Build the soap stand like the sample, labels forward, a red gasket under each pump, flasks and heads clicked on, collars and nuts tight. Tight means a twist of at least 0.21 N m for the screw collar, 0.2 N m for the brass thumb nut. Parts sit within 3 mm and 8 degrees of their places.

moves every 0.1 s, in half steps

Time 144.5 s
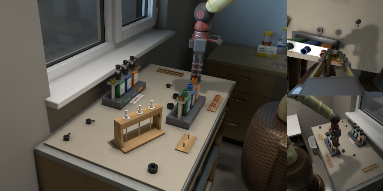C528 R565625541499600500514500599026e633493493

R503496497500460500500
R504496499
R504496501500498500500
hold
hold
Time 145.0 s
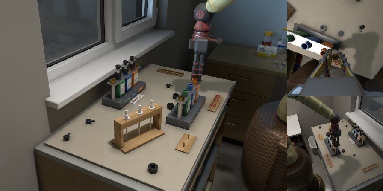C528 R565625541499600500502500600024e633493492

hold
R504496501500524500500
R503496503500550500500
R505496503500580500500
R506496504500598500500
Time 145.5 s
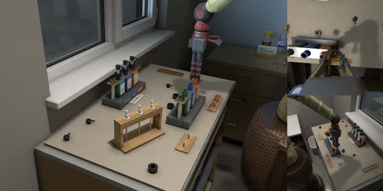C528 R565625541499600500541500591023e633493493

R505496503500592500500
R506496500500570500510
R504496499500538500506
hold
hold
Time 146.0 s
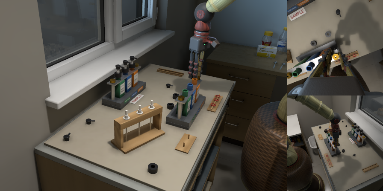C528 R565625542499600500575500567031e634493493

R503498497498498501500
R504498499498478501500
R505498496500450500500
R504498494500418500500
R506496494500398500485
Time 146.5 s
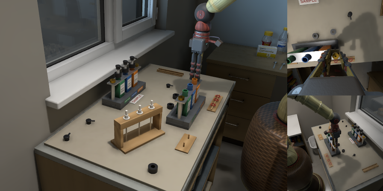C528 R566625541499600500541500591029e634493493

R508496498500406500500
R506496498500430500500
R506496498500462500500
R504496501500486500500
Re493494504
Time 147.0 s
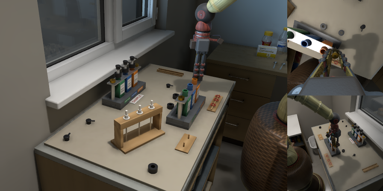C528 R566625541499600500499500600025e634493492

R504496501500500500500
hold
R504496501500504500500
R504496501500524500500
R504496499500550500500
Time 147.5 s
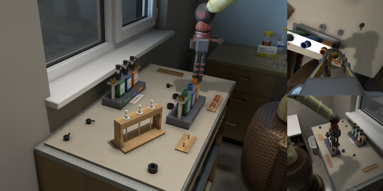C528 R566625541499600500509500600024e634492492

R504496499500584500500
R504496499500604500500
R503496497500598500500
R503496497500574500510
R503496495500542500505
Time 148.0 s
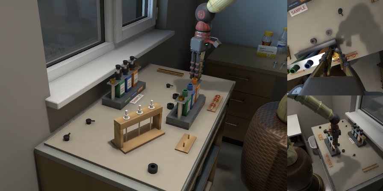C528 R566625541499600500573500569024e634492492

hold
hold
hold
hold
R502496499498498501500
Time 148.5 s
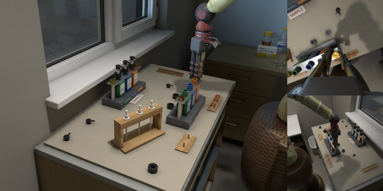C528 R566625541499600500575500566029e634492492

R502496499498478501500
R502496499500452500500
R500496500501420502500
R500498500501398502484
R503498501500406500500
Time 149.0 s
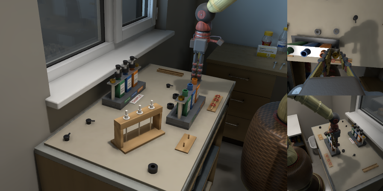C528 R566625540499600500524500597029e634492492

R503498501500428500500
R502496499500460500500
hold
hold
hold
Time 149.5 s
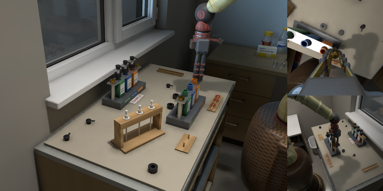C528 R566625541500600500499500600024e634492492

hold
hold
R502496499500524500500
R502496499500552500500
R504496499500584500500
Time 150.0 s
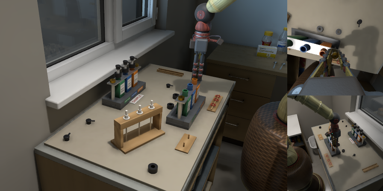C528 R566625541500600500523500597023e634492492

R506496498501602502500
R505496496501594502500
R504496494498572501510
R503496495498540501506
R503496495498516501500
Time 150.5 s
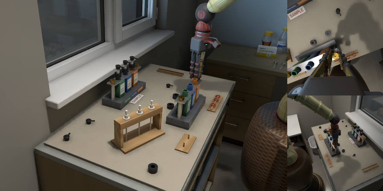C528 R566625541499600501575500566026e634492492

hold
R503496497500498500500
R504498499500476500500
R504498499498450501500
R505498496497416499500
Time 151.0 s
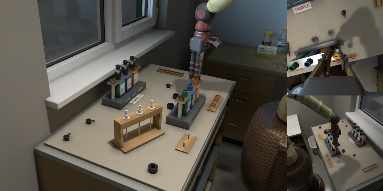C528 R565625541498600500559501581030e634492492

R509498495499396498484
R508498498500402500500
R502496499498426501500
R499496498498460501500
R497496499500484500500
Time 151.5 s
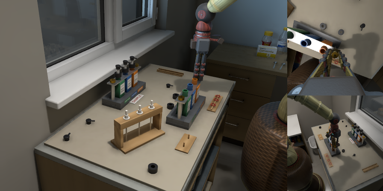C528 R567625541499600500500500600024e634492492

hold
hold
R500496500501518502500
R502496499501536502500
R502496499501558502500
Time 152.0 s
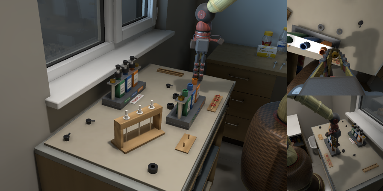C528 R567625541500600500515500599023e634492492

R502496499501574502500
R501496497501584502500
R501496497501584502500
R501496497500570500500
R501496497500552500510
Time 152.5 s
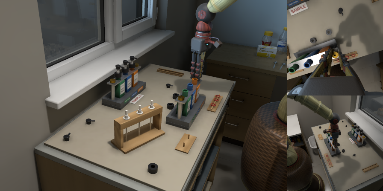C528 R567625541500600500572500569023e634492492

R501496497498528501506
hold
hold
R501496497501502502500
R502498499
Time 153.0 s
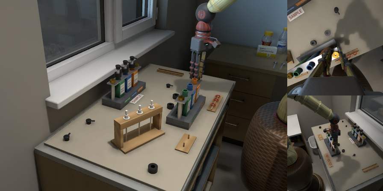C528 R566625541499600500578501563029e634492492

R502498499500498500500
R502498499500484500500
R502498499500466500500
R504498499500442500500
R508498498500424500500
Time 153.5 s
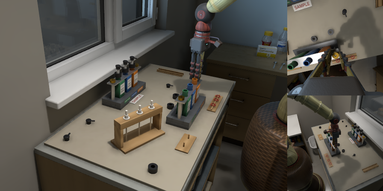C528 R566625541499600500556500583029e634492492

R506496498500416500500
R503496501500418500485
R501498502500432500500
R503498501500450500500
R504496499500474500500
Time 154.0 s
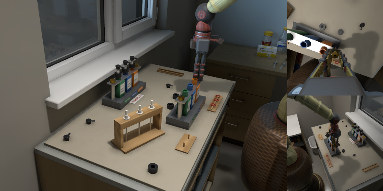C528 R566625541499600500501500600025e634492492

R502496499500490500500
R502496499
hold
hold
hold
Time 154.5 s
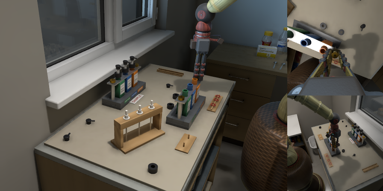C528 R566625541500600500499500600023e634493492

R502496499501518502500
R502496499501538502500
R502496499500560500500
R502496499500576500500
R504496499500586500500
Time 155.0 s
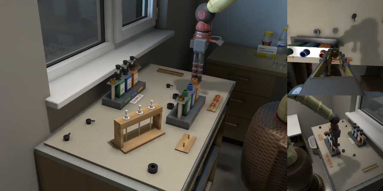C528 R567625541500600500536500593023e634493492

R504496499501584502500
R501496497501570502500
R501496497501552502510
R501496497498530501506
hold
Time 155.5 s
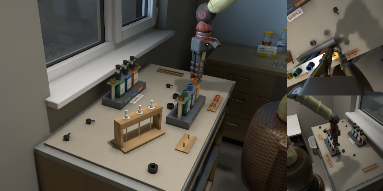C528 R567625541499600500579500562023e634492492

hold
hold
hold
R504498499500496500500
R503498501500476500500
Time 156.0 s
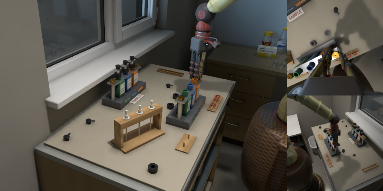C528 R566625541499600500577500563029e634492492

R501498502500450500500
R500498500500418500500
R501498497500394500484
R497494499501402502500
R497496499500426500500
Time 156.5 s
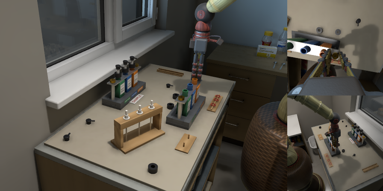C528 R565625541499600500515500599029e634493492

R497498499500460500500
hold
hold
hold
hold
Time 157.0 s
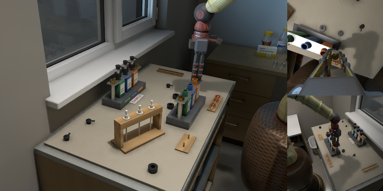C528 R565625541499600500504500600024e633493493

R504496499500500500500
hold
hold
R504496501500522500500
R505496503500550500500
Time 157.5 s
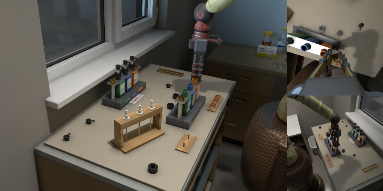C528 R565625541499600500513500599023e633493492

R505496503500580500500
R506496504500598500500
R507496502500592500500
R506496500500570500510
R504496499500538500506
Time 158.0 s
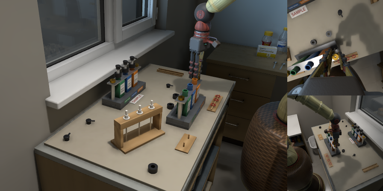C528 R565625542499600501573500568023e634493493

R503496497
R503496495498504501500
hold
hold
R503498501500496500500
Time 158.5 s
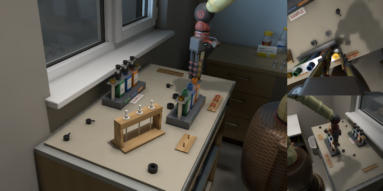C528 R565625542499600500575501566029e634493493

R504498499500476500500
R503498497500452500500
R504496494500420500500
R507496496500400500484
R508496498500408500500
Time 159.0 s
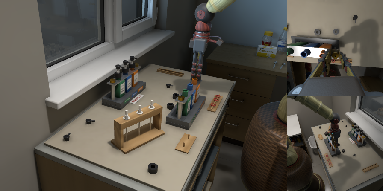C528 R566625541499600500525500597029e634493492

R508496498500430500500
R506496498500462500500
R504498499
hold
R502498499500500500500
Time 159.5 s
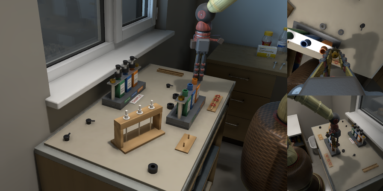C528 R566625541499600500502500600023e634493492

hold
hold
R502498499501524502500
R502498499501552502500
R504498499500586500500
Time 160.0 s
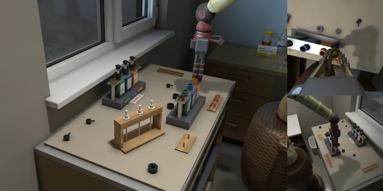C528 R566625541499600500525500597023e634493492

R504498499500606500500
R503498497500598500500
R503498497500574500510
R501498497500542500506
hold
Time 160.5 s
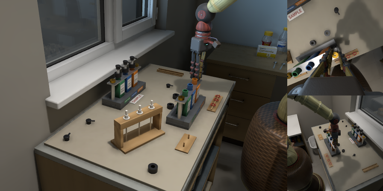C528 R567625541500600500577500564023e634493492

Re493494504
hold
hold
R504496499498496501500
R504496499499476503500
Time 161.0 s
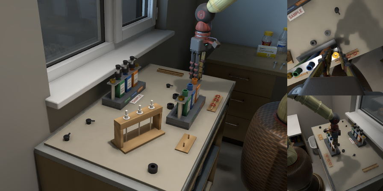C528 R566625541499600500576501565029e634492492

R504496499501450502500
R506496498500416500500
R504496499500394500485
R503496501500404500500
R503498501500428500500
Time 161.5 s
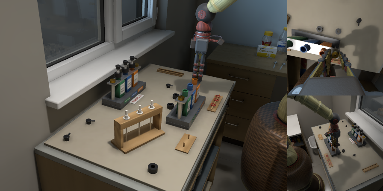C528 R566625541499600500519500598029e634492492

R503498501500460500500
hold
hold
hold
hold
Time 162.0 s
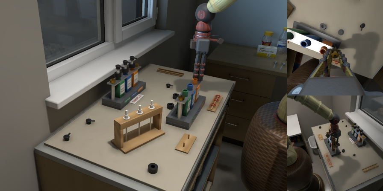C528 R566625541499600500502500600023e634492492

hold
R502496499500524500500
R504496499500552500500
R504496499500584500500
R504496499500604500500
